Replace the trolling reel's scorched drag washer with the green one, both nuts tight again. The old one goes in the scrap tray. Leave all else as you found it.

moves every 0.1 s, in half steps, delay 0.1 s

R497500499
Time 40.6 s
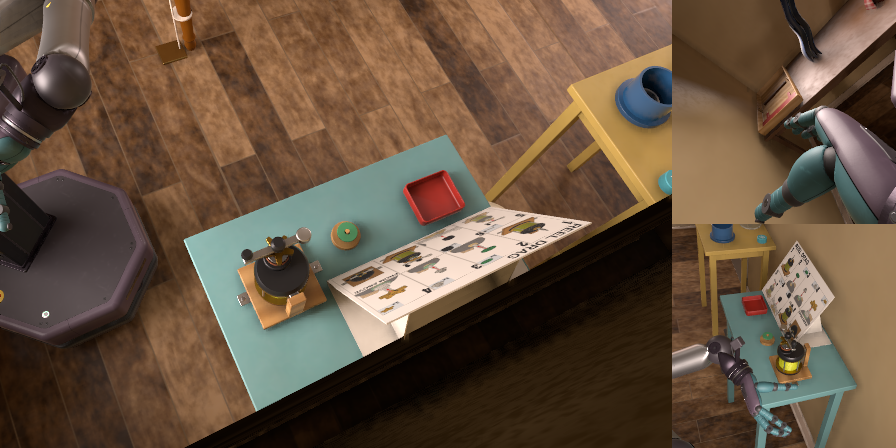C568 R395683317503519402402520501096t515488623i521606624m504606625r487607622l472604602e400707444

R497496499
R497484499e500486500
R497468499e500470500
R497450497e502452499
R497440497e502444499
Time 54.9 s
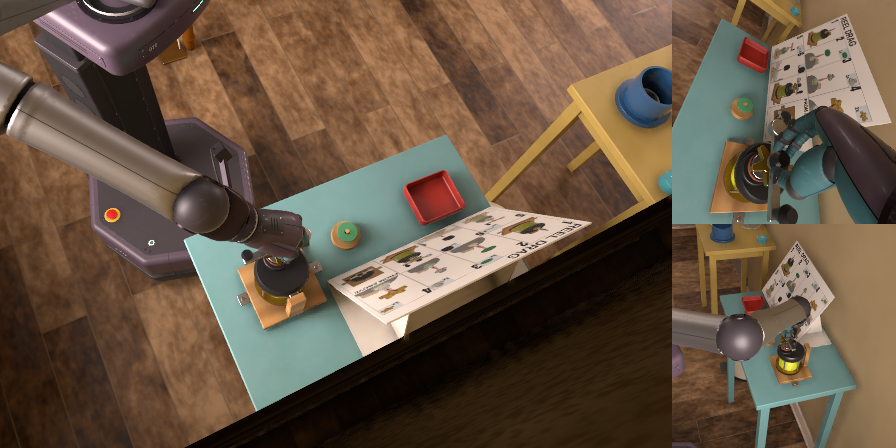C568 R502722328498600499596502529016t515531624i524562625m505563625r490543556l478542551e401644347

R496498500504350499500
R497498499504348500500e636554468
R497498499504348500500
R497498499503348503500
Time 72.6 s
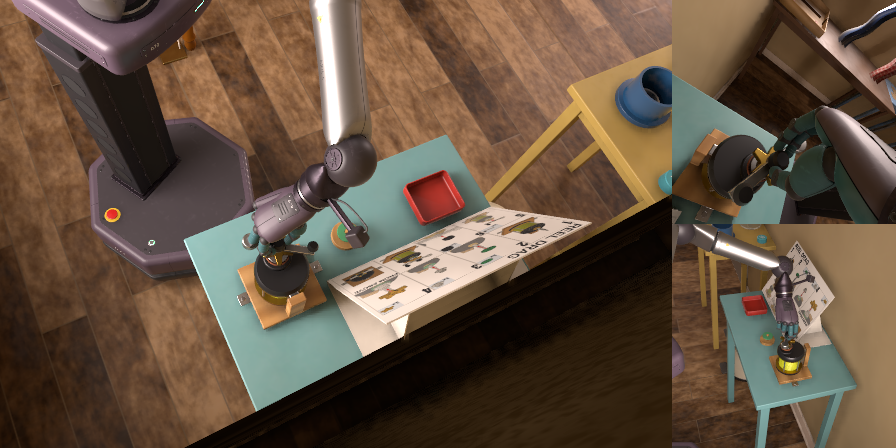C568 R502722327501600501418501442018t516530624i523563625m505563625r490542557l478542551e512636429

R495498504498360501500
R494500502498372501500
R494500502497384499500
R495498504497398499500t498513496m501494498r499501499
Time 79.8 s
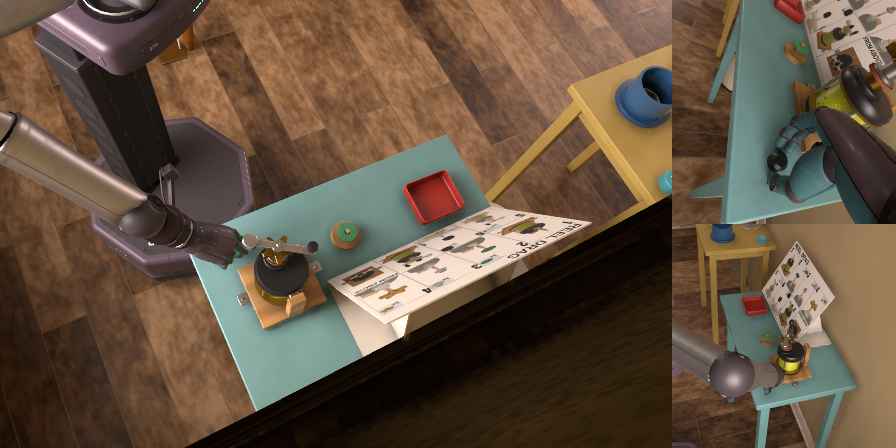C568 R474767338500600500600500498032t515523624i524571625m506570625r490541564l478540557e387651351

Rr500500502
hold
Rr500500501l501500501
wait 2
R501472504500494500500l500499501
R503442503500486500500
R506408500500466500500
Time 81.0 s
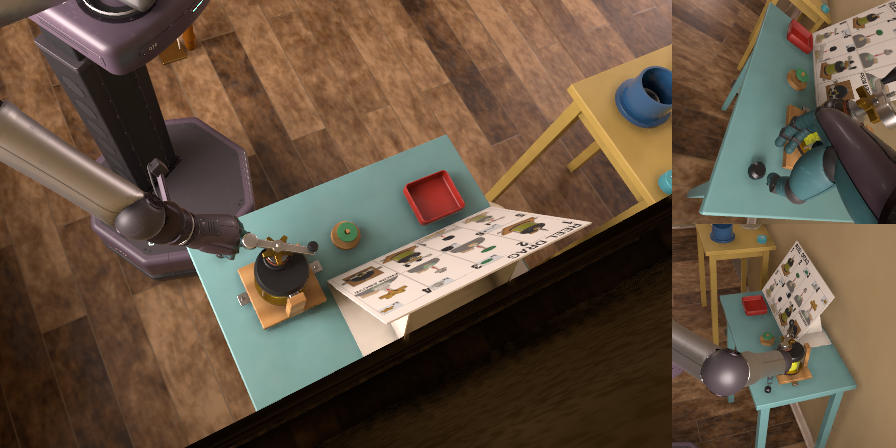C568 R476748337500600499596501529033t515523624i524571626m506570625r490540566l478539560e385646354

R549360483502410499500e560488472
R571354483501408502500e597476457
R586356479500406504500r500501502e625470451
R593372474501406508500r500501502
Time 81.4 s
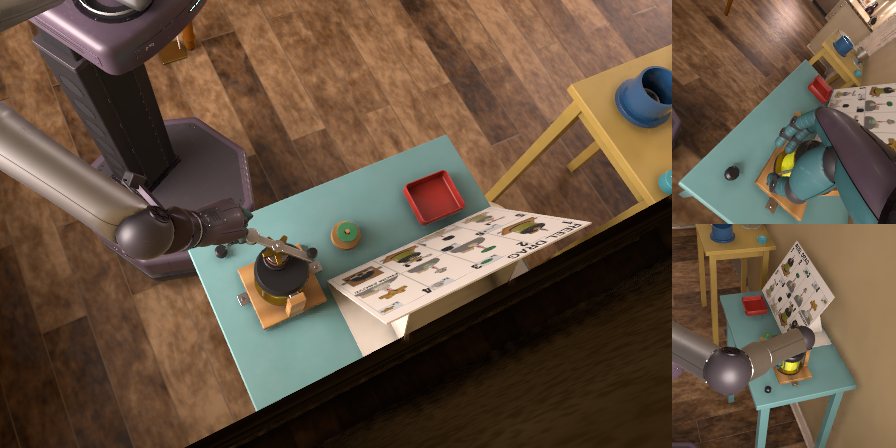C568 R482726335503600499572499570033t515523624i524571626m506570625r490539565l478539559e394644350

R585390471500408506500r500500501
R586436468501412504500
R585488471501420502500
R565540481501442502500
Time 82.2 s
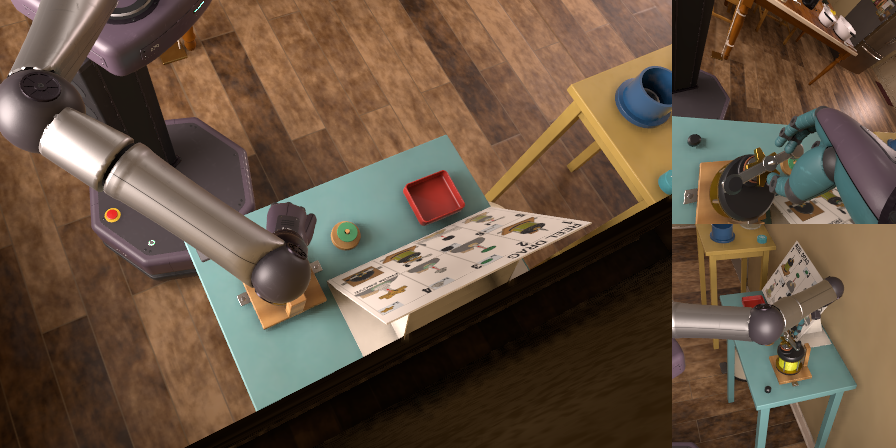C568 R502721327500600501510499600033t515523624i524571626m506570625r490540566l478539560e429651341

R501522502t501510498i499494498m500496499r500501498l501501498
Rt502519495i499491497m500493498r500500497l501500497
Rt503525493i499488497m500490498
Ri499491498r500500497l501500497
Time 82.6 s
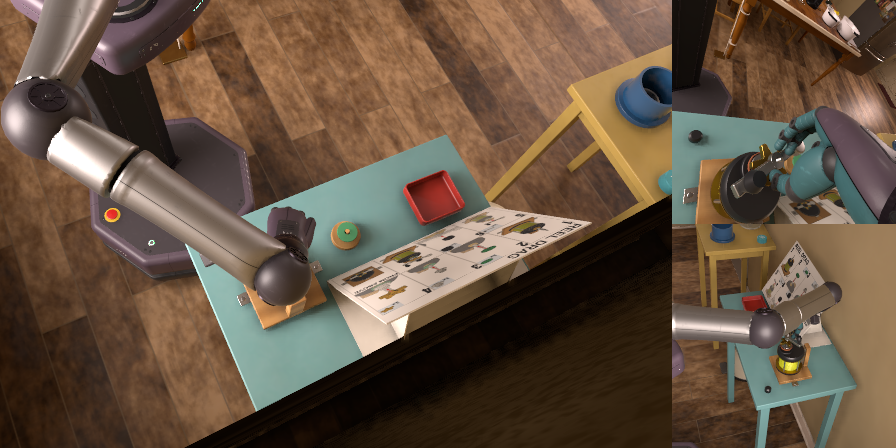C568 R503724328500600500509500600016t513533622i523561624m506566623r490540564l479539558e429652341

Rt504512496i499496499m500494499r500500497
Rm500498501l501500497
Rt503509497i499495499r500500497l500500498
Rt503510496m500499501l500500498
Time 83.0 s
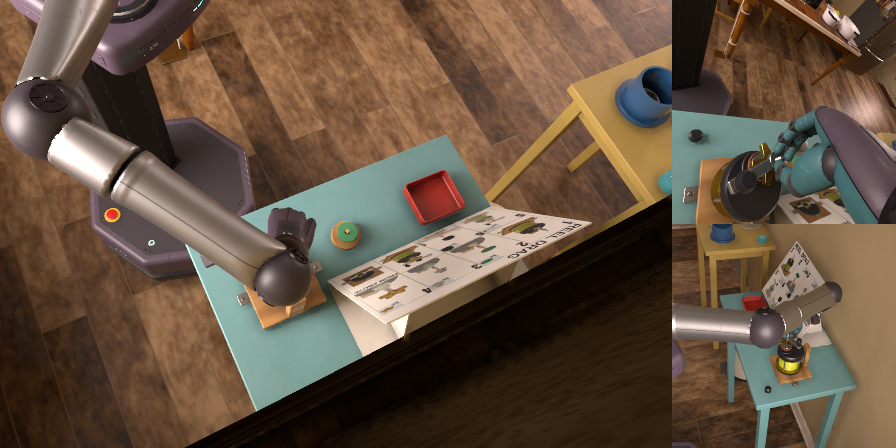C568 R502724327500600500509500600004t513539621i523559623m506557621r490540561l479539555e429652341

R496510501t504512496i499494499r500501497l500501498
hold
R496502501t503507498i500497499m500502501r500500501l500500501
R496492501t502494501i501505501m500508503r500500504l501498503
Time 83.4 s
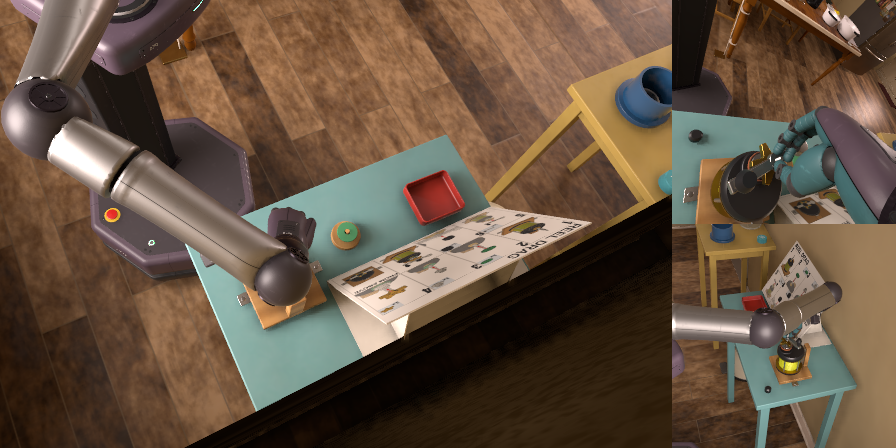C568 R502724327500600500509500600003t513539621i523559624m506556621r491540558l479540553e429652341

R496482501t502485503i501511502m500513504l500499505
R496472501500506500500t502482503i501512502m500514504r499501505l500500504
R497474503499540498500m500511502r499501504
R497482503499580498500t500495501i500503500m500504501l500500502
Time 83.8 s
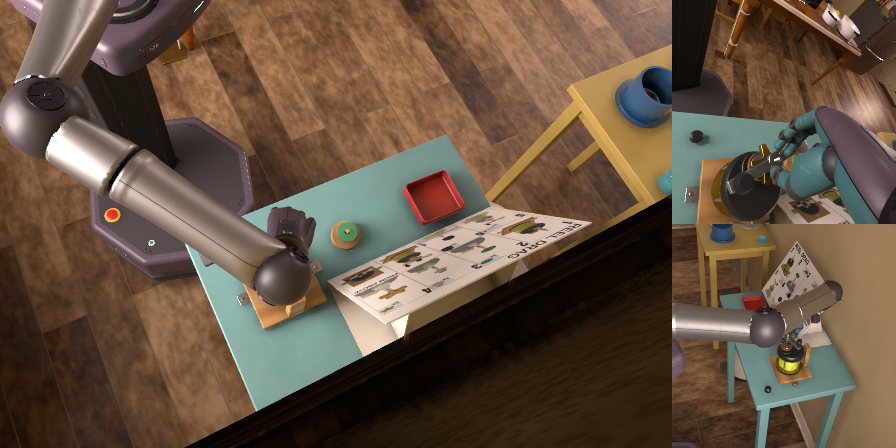C568 R502721327500600500511500599029t515525624i524569625m506569625r490540563l479539557e427650341

R497492503500614500500m501500500r500500502l500500502e390472516
R497496503500628500500t500501500i500499500m500498500e380464524
R497498503501634497500
R497496503499636498500
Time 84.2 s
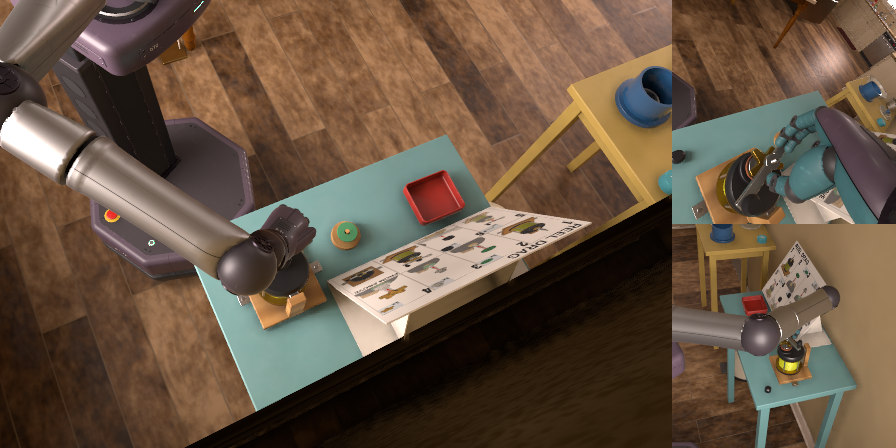C568 R502720327499600499563501577032t515523625i524571625m507571626r490541566l478539560e410644344

R498498505500636496500
R498496507500636496500
R498498507499634496500
R498498507499632498500
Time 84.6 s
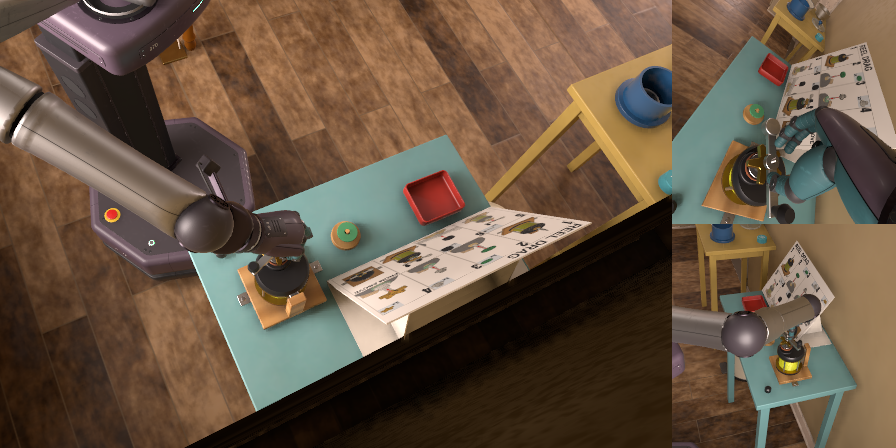C568 R502720328498600500599501515032t515523624i524570626m506570625r490541566l478539560e404625352

R498498505499618496500
R499494503499602496500
R499490498496590495500
R499486496495572498500
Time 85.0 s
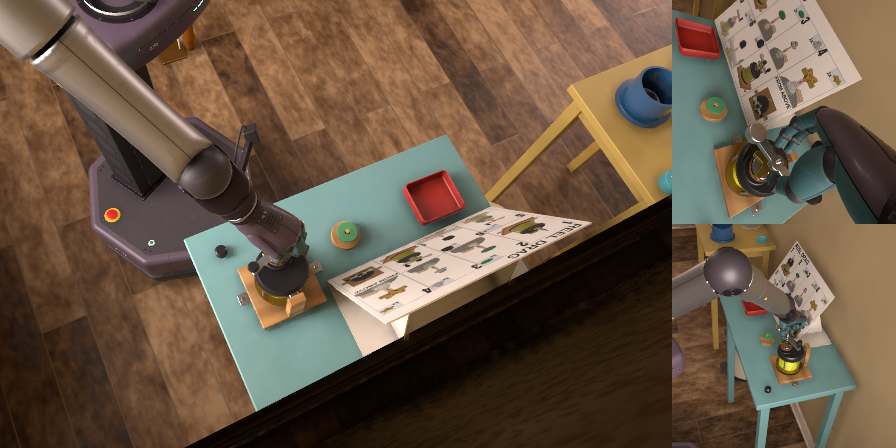C568 R502721329499600502589502454032t515523624i524570626m506570625r490541566l478539560e430600367

R498484494495546498500
R498486494
hold
hold
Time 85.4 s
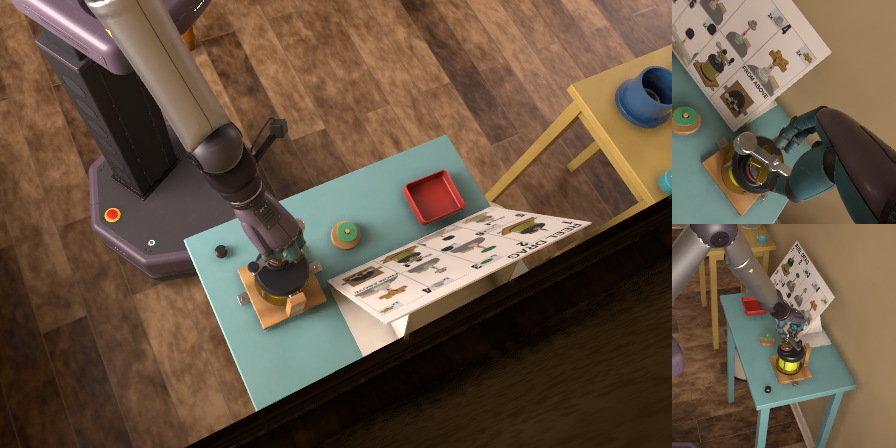C568 R502720328500600501574500433032t515523624i524570626m506570625r490541566l478539560e443594376

hold
hold
R499510503
R499522503
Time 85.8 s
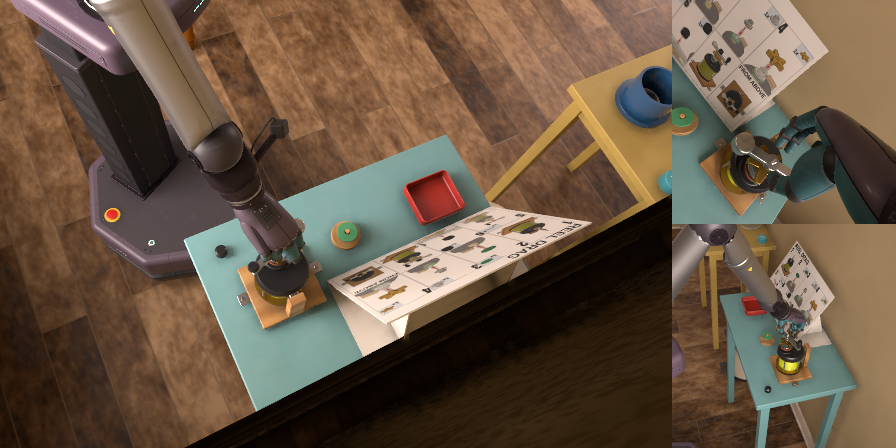C568 R502720328500600500574500433032t515523624i524570626m506570625r490541566l478539560e443594376

R499530503e512520482
R499530503e510518481
R499520503
hold
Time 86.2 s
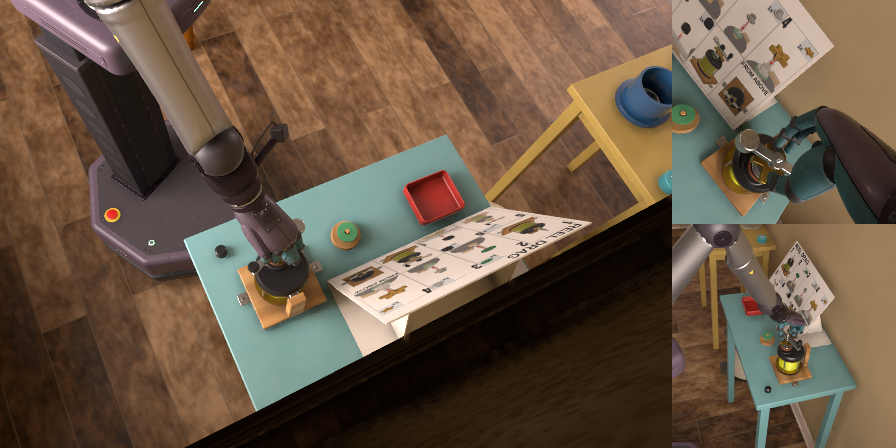C568 R502724328500600500574500433032t515523624i524570626m506570625r490541566l478539560e445596373

hold
Rt500506500i500493500m500494500
Rt500502500i500498500m500499500
Rt500510498i499495499m500495498r500500499l501500499
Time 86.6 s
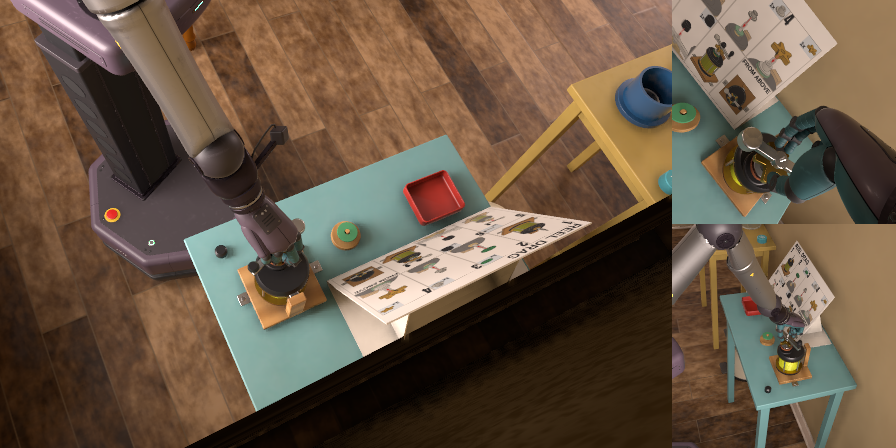C568 R502725328500600500574500433026t515526624i524567626m506568626r490541566l478539560e445597373

Rt500504500i500494500m500494500r500499500l501500500
Ri500495500m500495500
Rt500501501i500496500m500497501r500500501
Rt500502499m500499499
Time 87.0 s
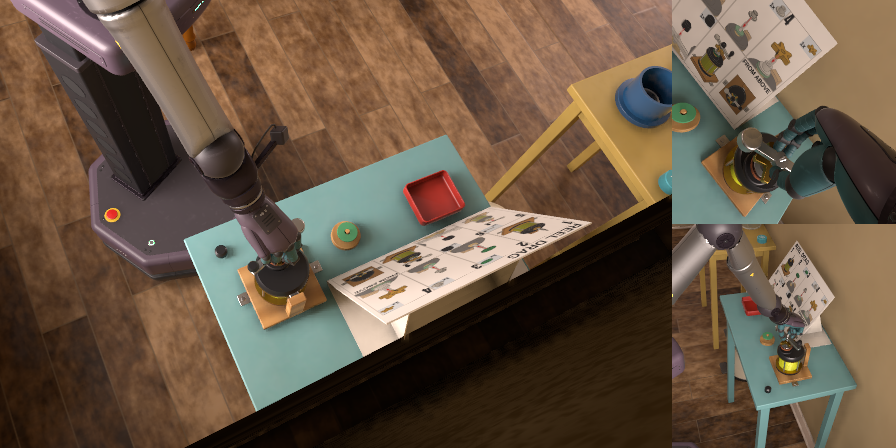C568 R502725328500600500574500433017t515530624i524562626m506563626r490540566l479539560e445597373

Rt501512496i499494497m500494497r500501498l500500498
Rt502520492i498490496m500490495r500500497
Rt502521492i498489496m499489495l501500497
Rr500500497l501500497
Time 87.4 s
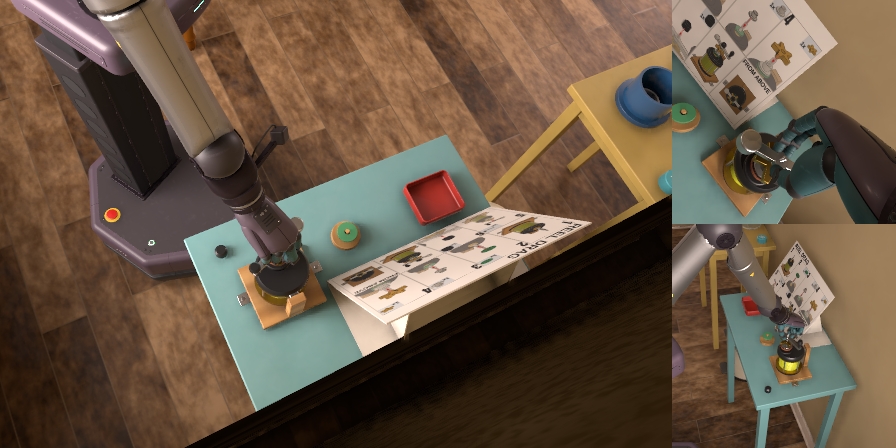C568 R502725328500600500574500433013t516534623i523560625m507562625r490540564l479539558e445597373

Rt501518494r500500497
Rl500500498
Rr500500497l500500498
hold
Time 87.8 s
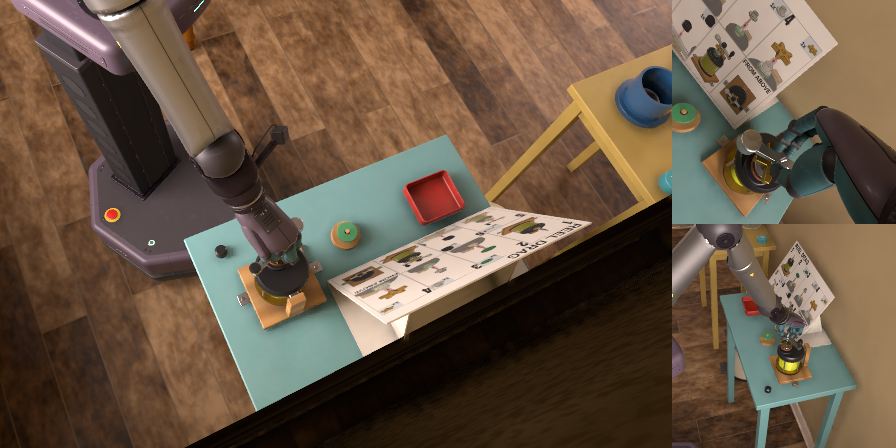C568 R502725328500600500574500433012t516534623i523560625m505562625r490540561l479539555e445597373

Rr500501497l500501498
hold
R496494501
R496468501t500518493r500501498l500501498
R500442506500502500500
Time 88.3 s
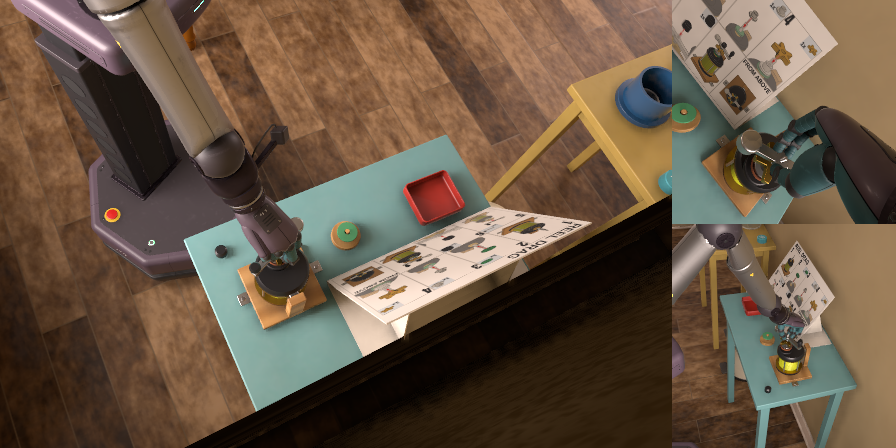C568 R502725328500600500574500433012t516534623i523560625m505562625r490541558l479540553e445596373

R515428533500506500500
R533436567500512500500r499501499l500501499
R550468594500516500500
R557504606500520500500e612482604
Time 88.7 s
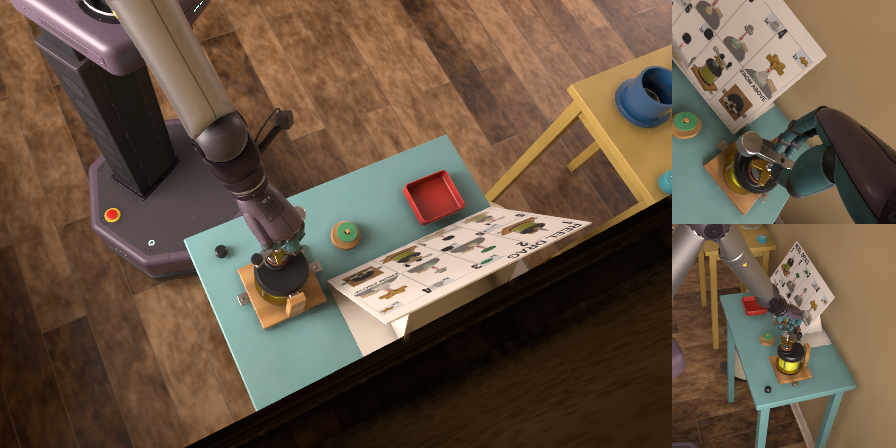C568 R505715334500600500571500430012t515534623i523560625m505562625r490542556l478542551e450589386

R556544603499520498500e627510583
R548576595500522500500e635536563
R542600584498522501500e639558548
R536614576498522501500e640576537
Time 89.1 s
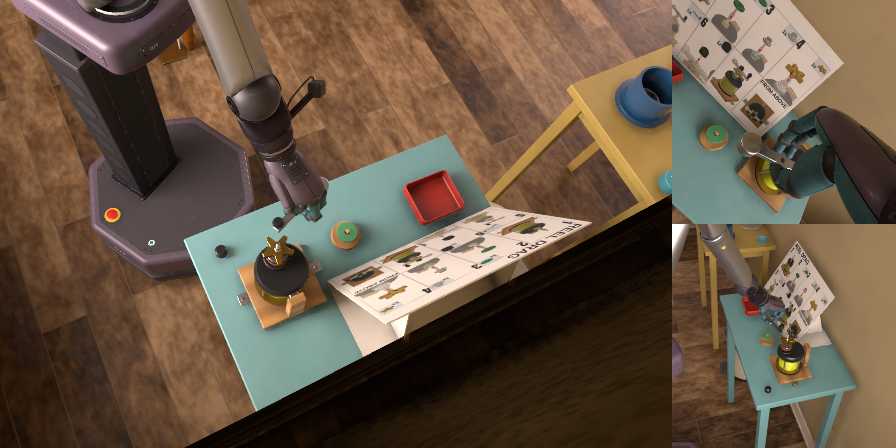C568 R514722350500600501563501422012t515534623i523560625m505562625r490542556l478542551e470592397

R531624567498520501500
R527630558498520501500
R523634547500520500500
R517634538500520500500
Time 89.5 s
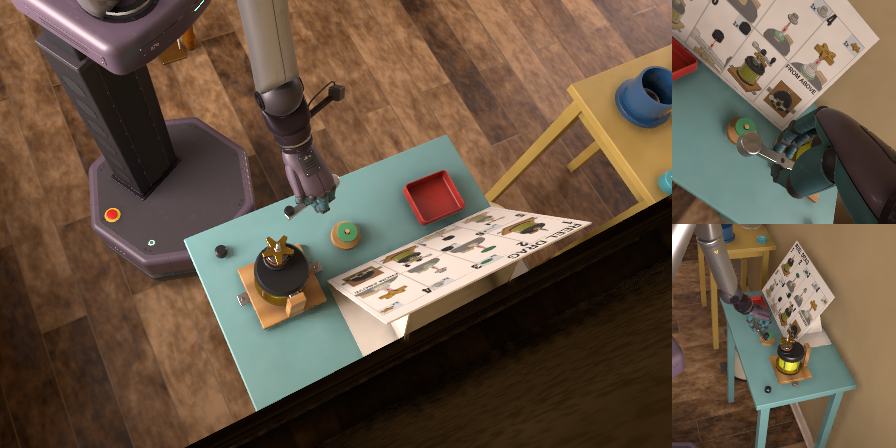C568 R520742360500600500554500416012t515534623i523560625m505562625r490542556l478542551e491608400

R510624526499518498500
R505608517499516498500
R501584508
R499562503500506500500t501516494i499492497m500490496r500501500
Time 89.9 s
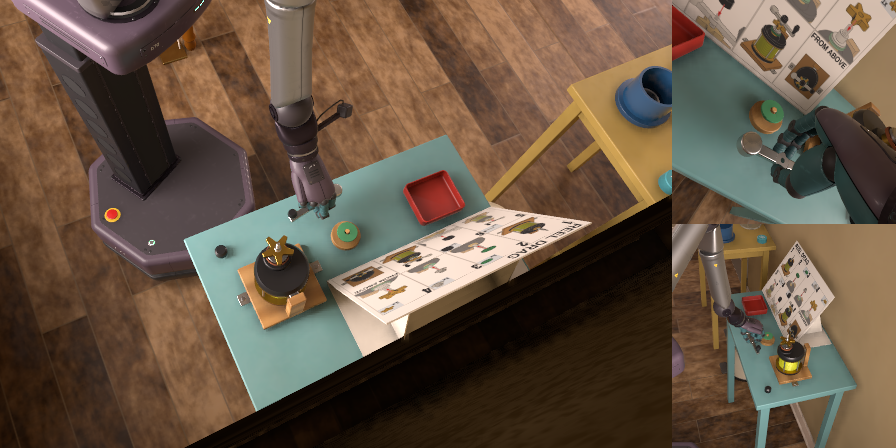C568 R522762365500600500545500411012t515534623i523560625m505562625r490542556l478542551e502624400

R498540501t500507498i500497499m500496499
Rt500499500i500501500m500501500r500499500
Rt500497500i500503500m500503500r500499500
Rt500496500i500505500m500505500
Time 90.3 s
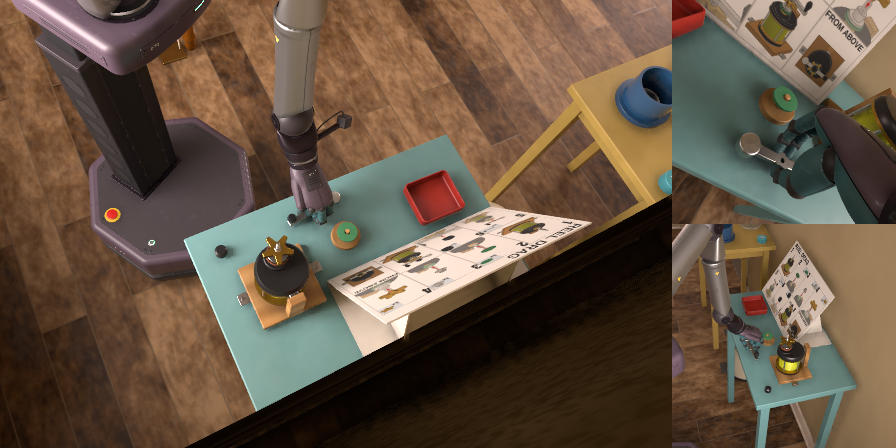C568 R522768365500600500544500410015t514532624i523561625m505563625r490542556l478542551e504629399

Rt500491500i500510500m500509500r500499504l500499503
Rt500492501m501506501
Ri500506501m501503500r500499507l501498506
Rt501496501i500504501m501502500l501499503
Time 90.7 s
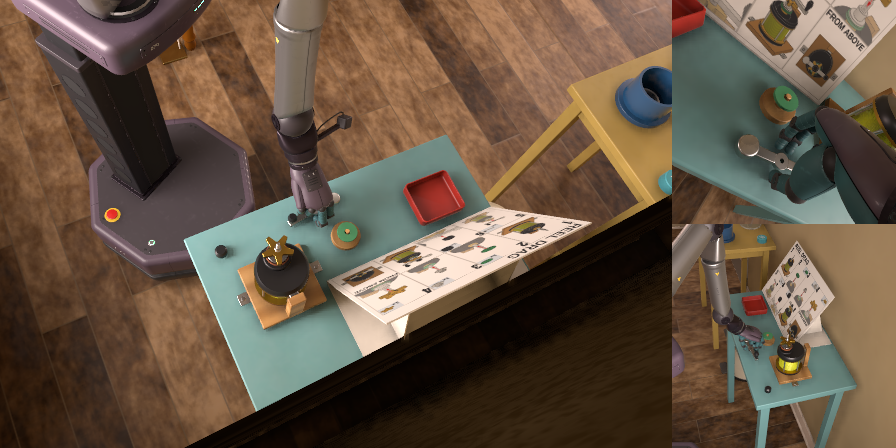C568 R522768365500600500544500410032t514524624i523570625m506571625r490541559l478541553e504629399

R497496499m500503500r500500504l501498504
R497492499t501497500m500502500r500500502l501499503
Rr500500502
Rt500499500r500500502
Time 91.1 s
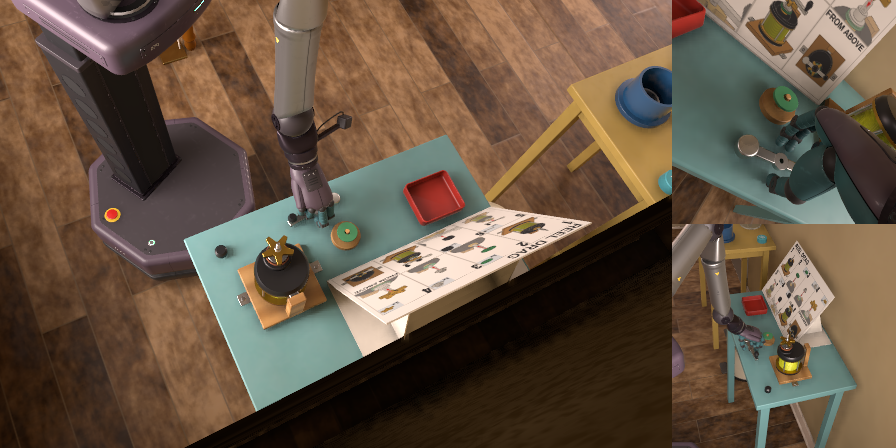C568 R522768365500600500544500410037t515521624i523573626m506573625r490541564l479539558e504629399

R498496501l500500501
hold
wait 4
R495498498
hold
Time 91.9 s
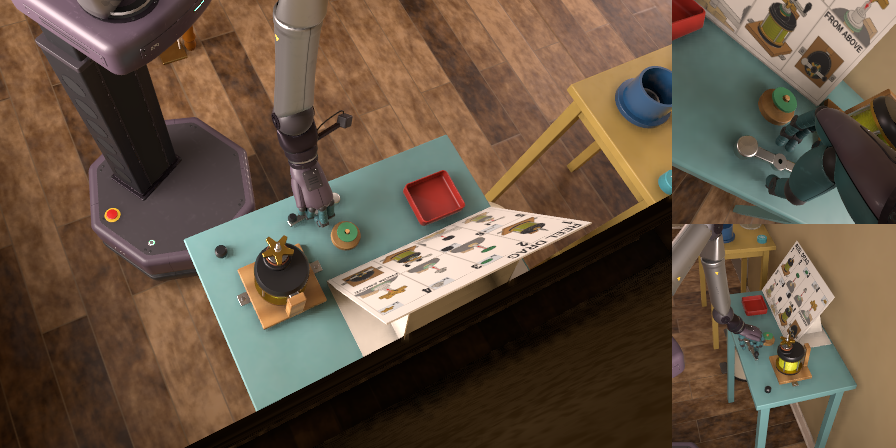C568 R522767365500600500544500410038t515520625i523573626m506573625r490541566l479539559e504628399

hold
hold
hold
R497470499500502500500t500491500i500509500m500509500
R497438499500504500500t500488500i500513500m500513500
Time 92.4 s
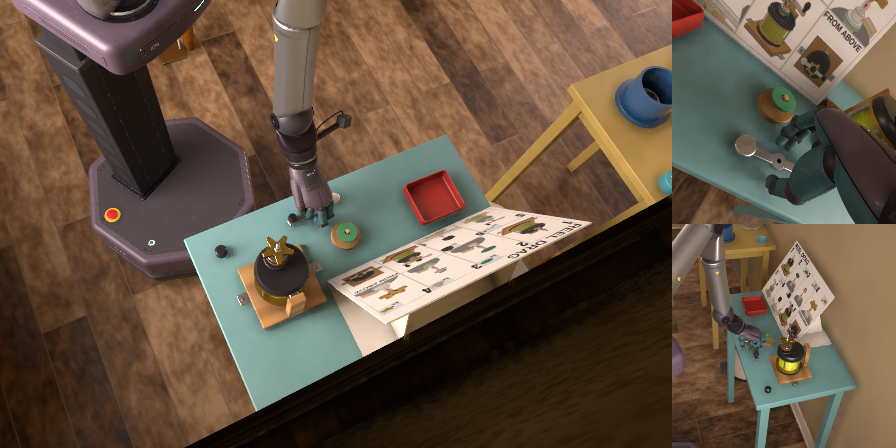C568 R521767365500600500544500410038t515520625i523573626m506573625r490541566l479539559e504628399

R496400495500512500500m500511500
R494378490500522500500
R489364478500530500500
R486364471500534500500
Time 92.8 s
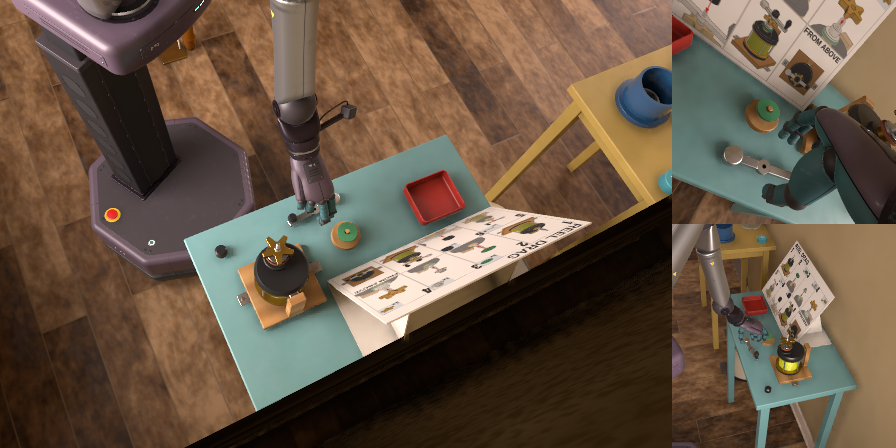C568 R521752363500600500537500407062t515509625i523586626m506586625r490541566l479539559e499613410

R486384465502530499500
R488408464502524499500
R492424462501520497500
R494428457499518496500
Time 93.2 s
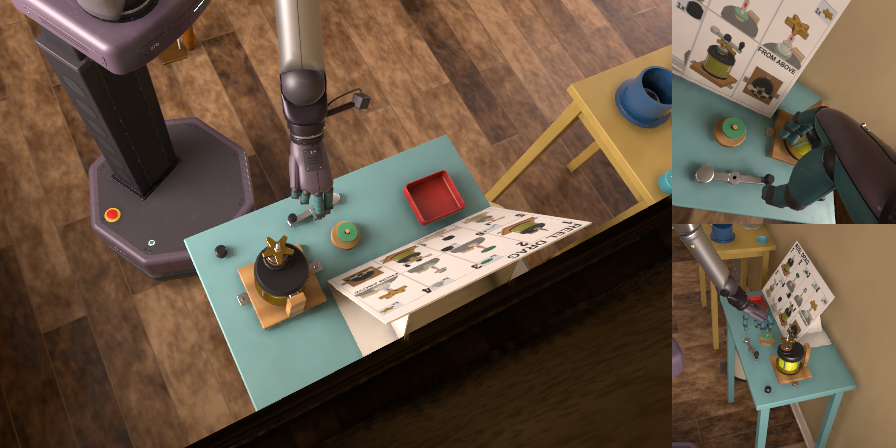C568 R518735358499600501521501402062t515508625i523586626m506586625r490541566l479539559e499611435

R487418441499522496500
R473414416497528499500
R464418394498532501500
R458428379498534501500e536554466
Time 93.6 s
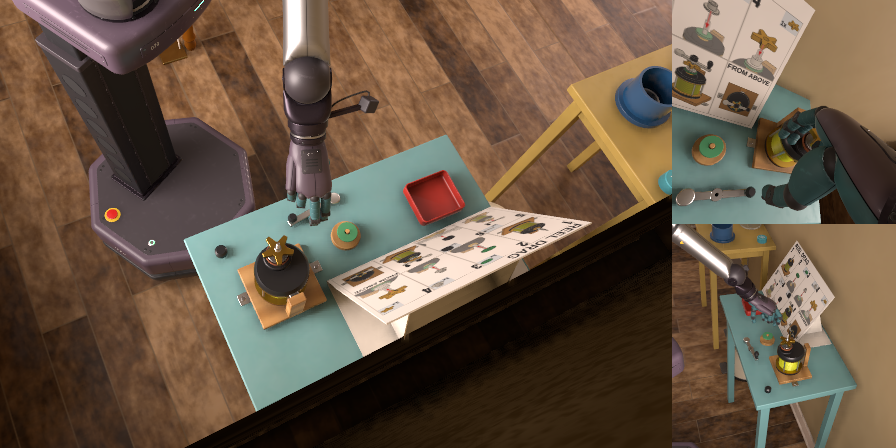C568 R517723348501600500509500400062t515508625i523586626m506586625r490541566l479539559e503621447

R455448369500534500500e539554435
R453468364500534500500e540558411
R453494364500534500500e538564395
R456518371500534500500e533570392
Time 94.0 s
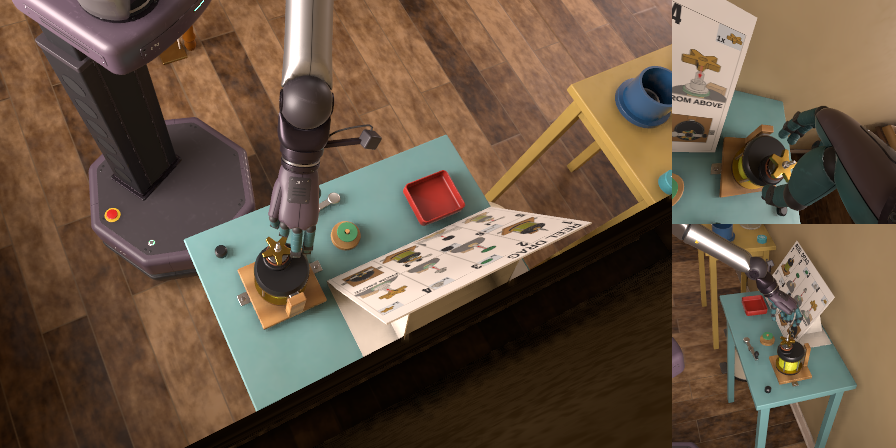C568 R510715327500600500490500400062t515508625i523586626m506586625r490541566l479539559e510630434

R467552406500526500500
R479576442498518501500
R489582477
R495572493
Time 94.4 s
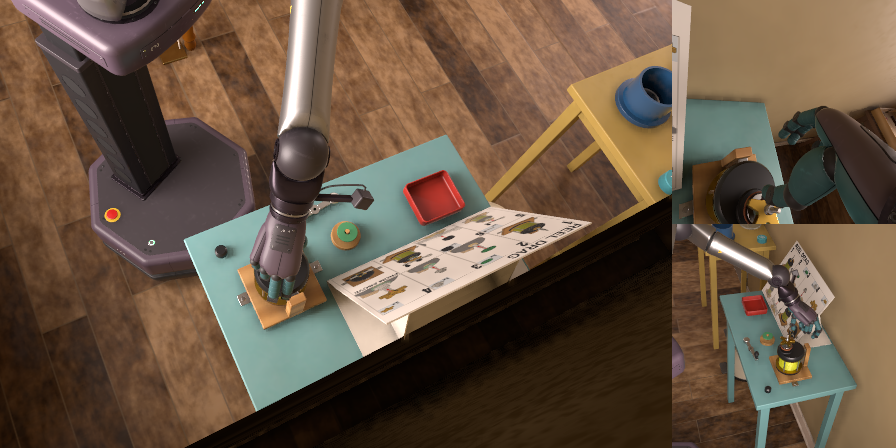C568 R505723313500600501477500403062t515508625i523586626m506586625r490541566l479539559e513641423

R501548508
R505524517
R507510528
R506502532
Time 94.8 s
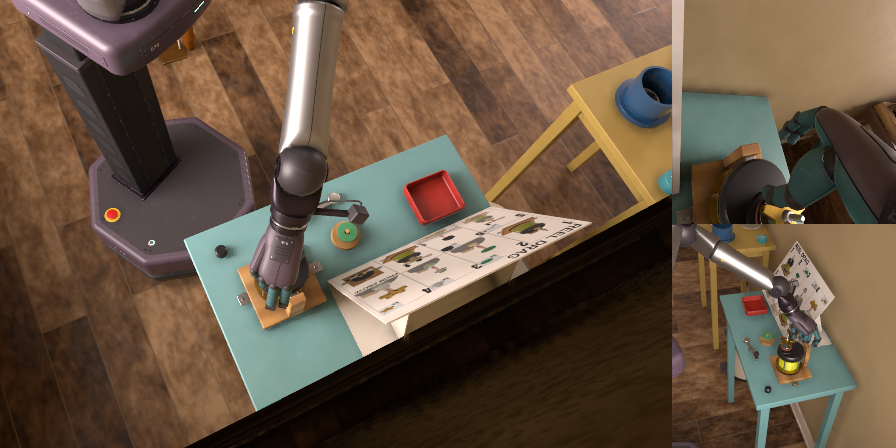C568 R506731314500600500475500403062t515509625i523586626m506586625r490541566l479539559e514644423

R505500528
Rt499497500
hold
hold
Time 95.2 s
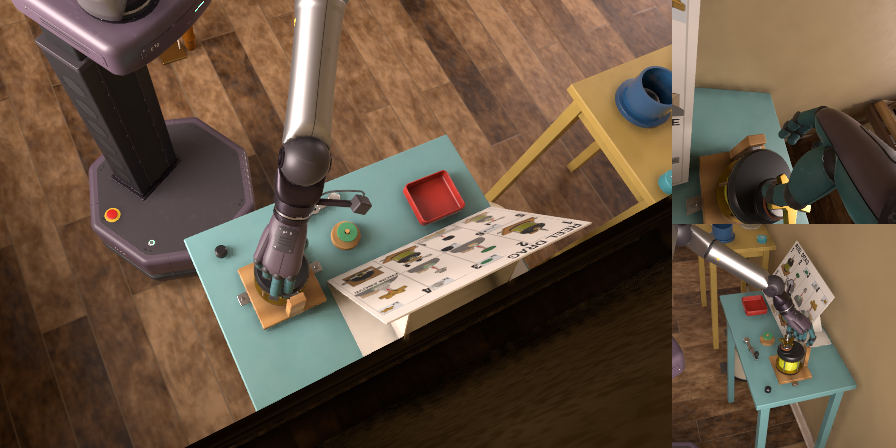C568 R507731318500600500475500403061t515509625i523586626m506586625r490541566l479539559e514643427

hold
Rt499498500
R496500506e501508504
R490498523502504499500t499497499e501502523
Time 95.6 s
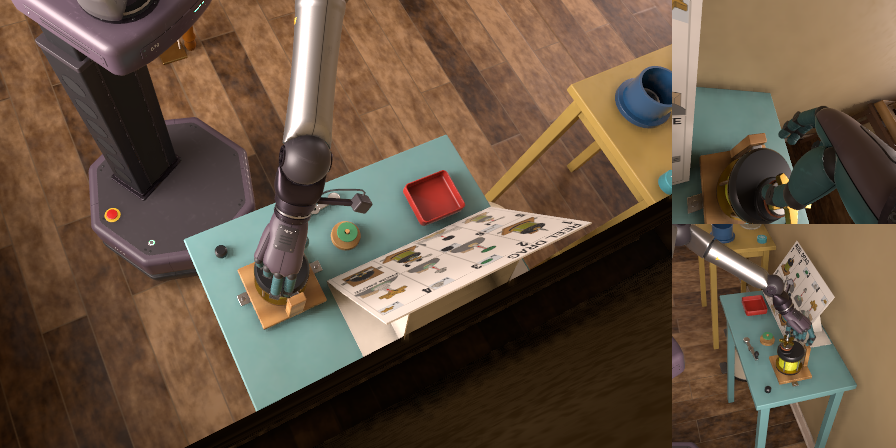C568 R507731318500600500475500403062t515508625i523586626m506586625r490541566l479539559e514643427

R478498541502508499500e499500537
R453498549500512500500e497490540
R432498540500514500500e495484526
R416498512500514500500e496480495
